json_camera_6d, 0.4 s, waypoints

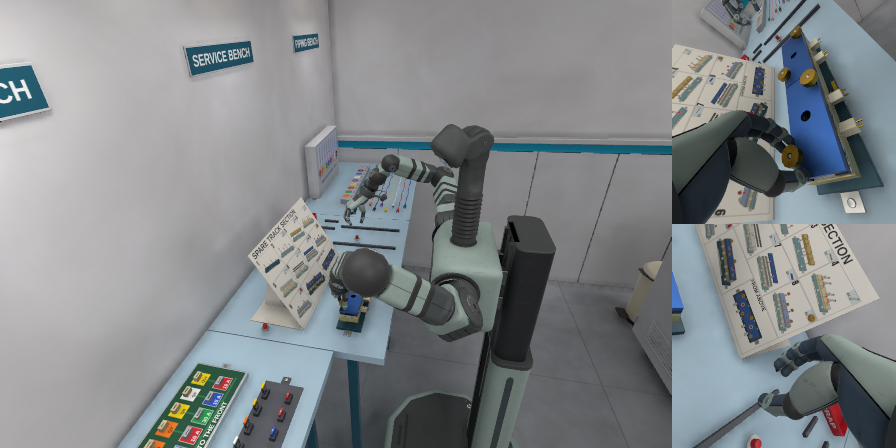R 80 -10 1462, 6 88 48, -98 14 -14, 32, tips 13 17 105, 20 61 105, 5 62 105, -8 34 55. L 22 245 1130, 6 88 47, 19 45 -87, 30, tips 13 -18 104, 20 -60 105, 5 -60 105, -8 -34 54. Base. Camera 842, -6 -88 -48
{"right": {"position": [0.080, -0.010, 1.462], "rotation": [0.190, 0.458, -0.868, -0.980, 0.142, -0.139], "gripper": 0.032, "thumb": [0.013, 0.017, 0.105], "index": [0.020, 0.061, 0.105], "middle": [0.005, 0.062, 0.105], "ring": [-0.008, 0.034, 0.055]}, "left": {"position": [0.022, 0.245, 1.130], "rotation": [0.979, -0.145, 0.140, 0.191, 0.451, -0.872], "gripper": 0.030, "thumb": [0.013, -0.018, 0.104], "index": [0.020, -0.060, 0.105], "middle": [0.005, -0.060, 0.105], "ring": [-0.008, -0.034, 0.054]}, "base": [0.000, 0.000, 0.000]}

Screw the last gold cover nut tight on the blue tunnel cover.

{"right": {"position": [0.080, -0.010, 1.462], "rotation": [0.190, 0.458, -0.868, -0.980, 0.142, -0.139], "gripper": 0.032, "thumb": [0.012, 0.016, 0.105], "index": [0.020, 0.061, 0.105], "middle": [0.005, 0.063, 0.105], "ring": [-0.008, 0.034, 0.056]}, "left": {"position": [0.022, 0.244, 1.132], "rotation": [0.566, -0.423, 0.708, 0.822, 0.225, -0.523], "gripper": 0.030, "thumb": [0.013, -0.018, 0.105], "index": [0.020, -0.060, 0.105], "middle": [0.005, -0.060, 0.105], "ring": [-0.008, -0.034, 0.056]}, "base": [0.000, 0.000, 0.000]}
